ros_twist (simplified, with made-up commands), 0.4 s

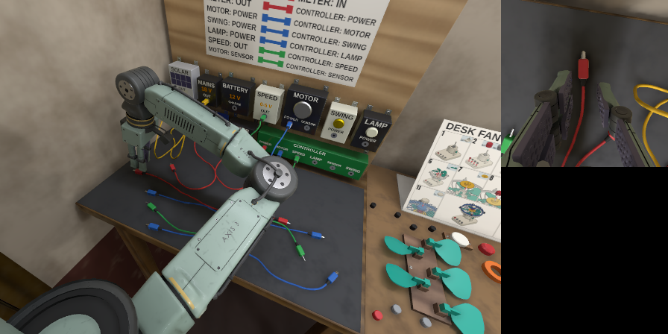R 615 298 60, -3 23 -97, 99 14 0, 26. Base. Camera 252 -152 523, 70 22 -68, 36 -93 8

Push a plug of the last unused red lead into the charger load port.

twist: {linear: {x: -0.004, y: 0.016, z: -0.077}, angular: {x: 0.00, y: 0.00, z: 0.00}}
gripper: {position: 0.026}
cmd_vel: {linear: {x: 0.000, y: 0.000}, angular: {z: 0.000}}
